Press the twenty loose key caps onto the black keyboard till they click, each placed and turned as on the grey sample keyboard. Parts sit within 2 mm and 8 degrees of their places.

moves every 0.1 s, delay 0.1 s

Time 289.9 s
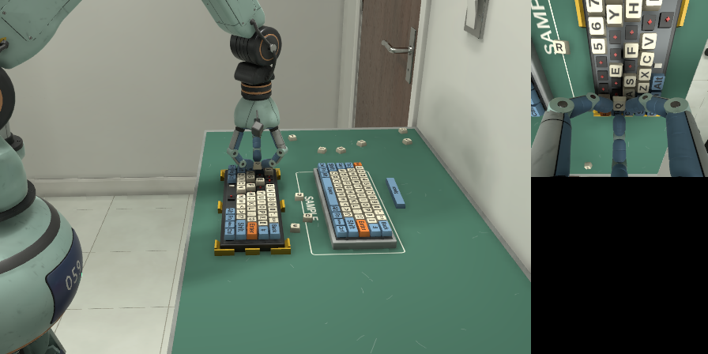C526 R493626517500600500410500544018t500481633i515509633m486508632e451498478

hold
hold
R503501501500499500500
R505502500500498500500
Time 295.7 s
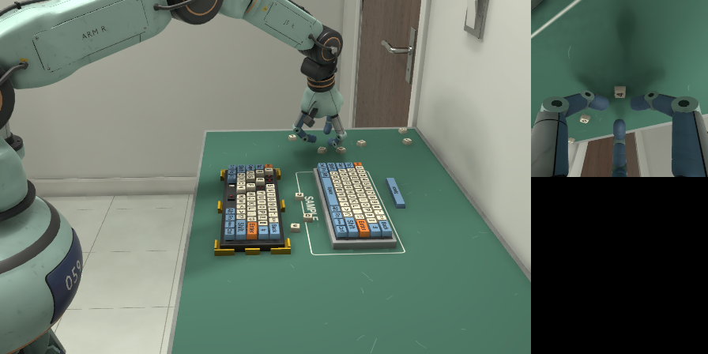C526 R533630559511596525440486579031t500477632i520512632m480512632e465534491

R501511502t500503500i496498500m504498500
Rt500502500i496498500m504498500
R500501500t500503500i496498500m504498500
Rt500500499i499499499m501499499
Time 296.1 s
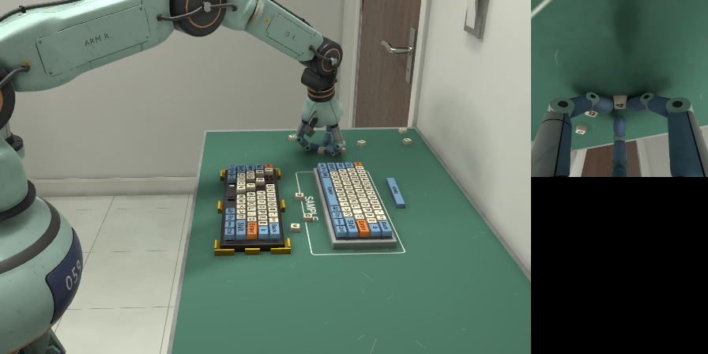C526 R533634559511596526440486579021t500482632i516509632m484509632e466539492

hold
Rt500500499i499498499m501499499
Rt500501500
Ri499499500
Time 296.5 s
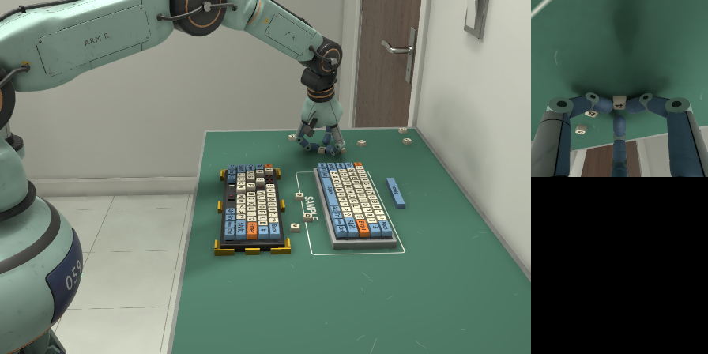C526 R533634559511596526440486579019t500481632i515509632m485508631e466539492

hold
hold
hold
R499493498
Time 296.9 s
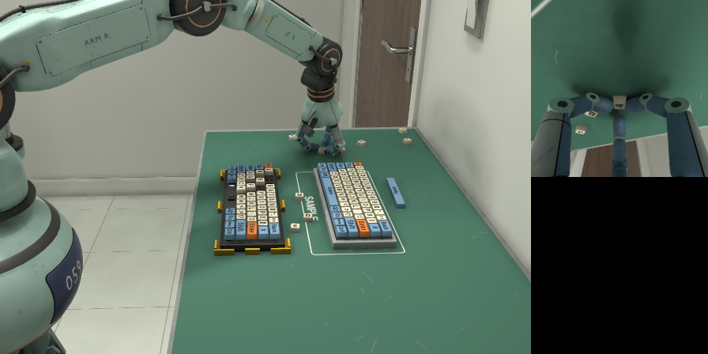C526 R533634559511596526440486579019t500482632i515509632m486508631e466539492

R498486495500499500500
R492482487500497500500
R485481477500494500500
R479482466499491500500
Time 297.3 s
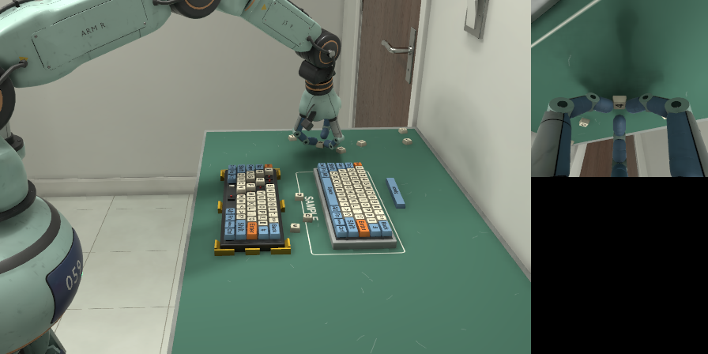C526 R531628555511596526438486577019t500482632i515509632m486508631e465531490

R473486457499489500500
R471490452500489500500
R471493452500489501500
R470496452499488501500
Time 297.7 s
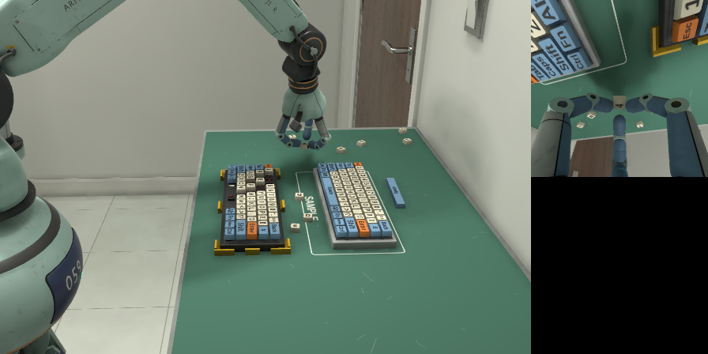C526 R519622537507596528426486566019t500482632i515509632m486508631e461510480

R470499452499488501500
R470501451499488501500
R471504453500488501500
R476508462500490500500
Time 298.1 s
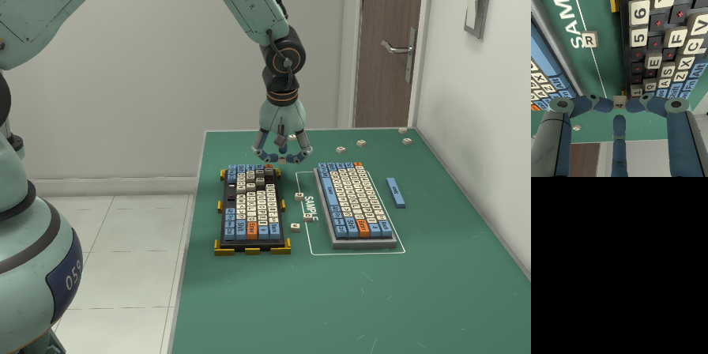C526 R505622515502596528416486552019t500482632i515509632m486508631e457497469

R483510472499493500500
R491507485499496501500
hold
hold
